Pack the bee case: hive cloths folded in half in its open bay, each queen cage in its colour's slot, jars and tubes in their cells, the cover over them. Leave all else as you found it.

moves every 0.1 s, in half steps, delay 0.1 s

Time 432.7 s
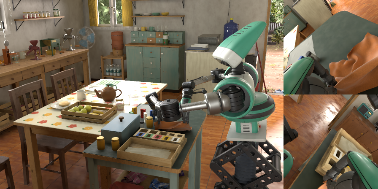C517 R566670670500600500465500406000t511544622i523550626m506560623r490543556l478542551e632621752 L524679691500600500465500406000t512462625i521451625m508449625r490457556l478458551e533623588

R516452519e524472508 L506450513
R516450523 L507452514
R517450525 L506452517504500498500
R518448527 L507450519505500497500
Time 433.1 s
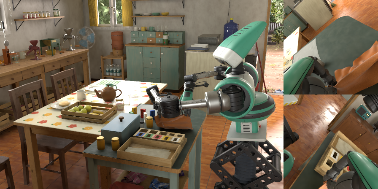C517 R569660674499600500465500406000t511544622i523550626m506560623r490543556l478542551e638616754 L526669693500600500465500406000t512462625i521451625m508449625r490457556l478458551e532619590

R518446529 L508450521507500497500
R518446533 L510450524510500497500e499482512
R519450535 L509454529510500497500e500480513
R520452537 L511456532510500497500
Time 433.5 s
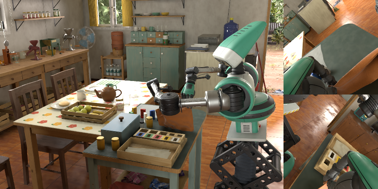C517 R572649681499600500465500406000t510544622i522550625m506560623r490543556l478542551e645612754 L528659698502600506465507407000t512462625i521451625m508449625r490457556l478458551e532616592

R520456541 L511460537511500495500
R522458545 L513462540513500496500
R524460549 L516462546517500494500
R524462550 L517464549517500494500
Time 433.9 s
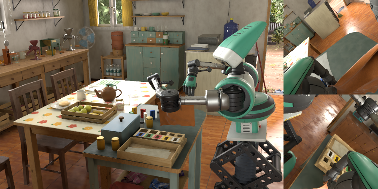C517 R576640690499600500465500406000t510544622i522549625m506561623r490543556l478542551e653610754 L532650706505599514465515407000t512462625i521451625m508449625r490457556l478458551e533615597

R524466555 L517470554517500494500
R523474556 L518476556517500494500
R523484556 L518484556517498494500
R522492554 L517494554515498495500
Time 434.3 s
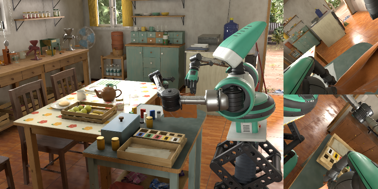C517 R581634701499600500465500406000t509544622i522549625m506561623r490543556l478542551e662608753 L536644718510596525466527410000t512462625i521451625m508449625r490457556l478458551e536617604

R522496554 L516500552513500496500e515510535
R522500554 L516504552514500498500e517512534
R521504552 L516506552514500498500e519514535
R520508550 L515510550512498497500e520514537
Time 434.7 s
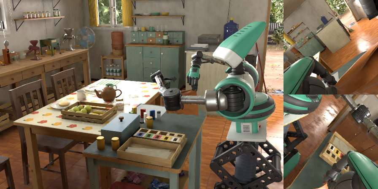C517 R585634712499600500465500406000t509544622i522549625m506561623r490543556l478542551e670607751 L540644729513593534467537413000t512462625i521451625m508449625r490457556l478458551e539619611

R519512549 L512514548511498495500e520510537
R516512543 L512516543510500497500e519506531
R511508528 L504510527506500499500e513502518
Le505502506
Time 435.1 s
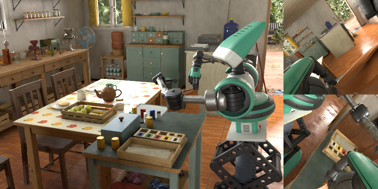C517 R588636721499600500465500406000t509544622i522549625m506561623r490543556l478542551e674606749 L544646738516590540468543416000t512462625i521451625m508449625r490457556l478458551e543620618

L496502500
hold
hold
hold
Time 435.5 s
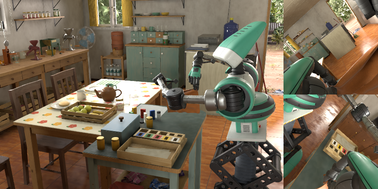C517 R588636722499600500465500406000t509544622i522549625m506561623r490543556l478542551e674606749 L544646738516590541468544416000t512462625i521451625m508449625r490457556l478458551e543620618

hold
R502500499
hold
hold
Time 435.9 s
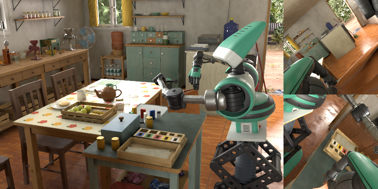C517 R588636722499600500465500406000t509544622i522549625m506561623r490543556l478542551e675606749 L544646739516590541468544416000t512462625i521451625m508449625r490457556l478458551e543620618

hold
hold
hold
hold
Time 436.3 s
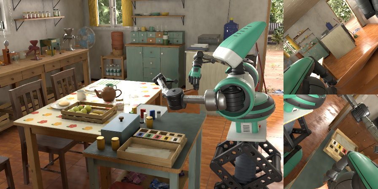C517 R588636722499600500465500406000t509544622i522549625m506561623r490543556l478542551e675606749 L544646739516590541468544416000t512462625i521451625m508449625r490457556l478458551e543620618

hold
hold
hold
hold
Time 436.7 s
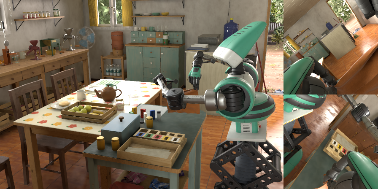C517 R588636722499600500465500406000t509544622i522549625m506561623r490543556l478542551e675606749 L544646738516590541468544416000t512462625i521451625m508449625r490457556l478458551e543620618

hold
R500516496 L494518496e498500496
R497532490 L494534492496500502500
R496540487 L492542488495500503500
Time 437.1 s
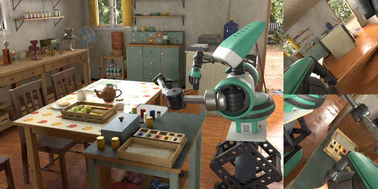C517 R588638721499600500465500406000t509544622i522549625m506561623r490543556l478542551e675606749 L544648738516590540468543416000t512462625i521451625m508449625r490457556l478458551e543620617

R494542483 L490542485495500503500
R494542478 L489542481493500503500
R492542475 L486540476491498504500
R492542470 L487538473489498505500
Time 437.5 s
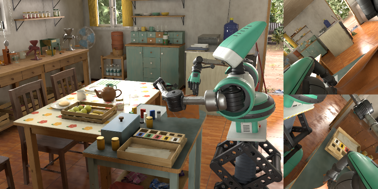C517 R587646718499600500465500406000t509544622i522549625m506561623r490543556l478542551e674607749 L543656735514592536467539414000t512462625i521451625m508449625r490457556l478458551e542623615

R491542469 L486538471487500506500
R489542468 L485540469487500506500
R489542468 L484538468487500506500
R490542465 L484538468487500504500e490494485
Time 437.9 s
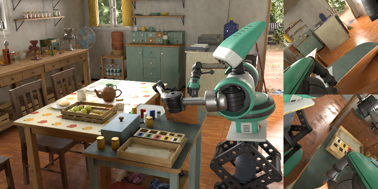C517 R585655712500600500465500406000t509544622i522549625m506561623r490543556l478542551e671608750 L540664729511595528467530411000t512462625i521451625m508449625r490457556l478458551e540623612

R489542463 L483536466485500505500
R488542461 L485536465485500505500
R487540460 L485532465487500506500
R486540458 L486532467489500505500
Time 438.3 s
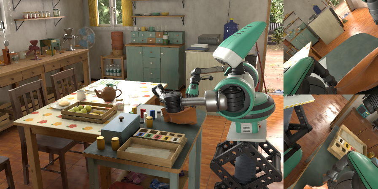C517 R582663705500600500465500406000t509544622i522549625m506561623r490543556l478542551e666611752 L538671722507598519466520408000t512462625i521451625m508449625r490457556l478458551e538622609

R486540458 L486530467488500503500
R486540458 L485528465487500504500
R486540458 L484526463487500506500
R485540456e461514506 L484524463489500505500
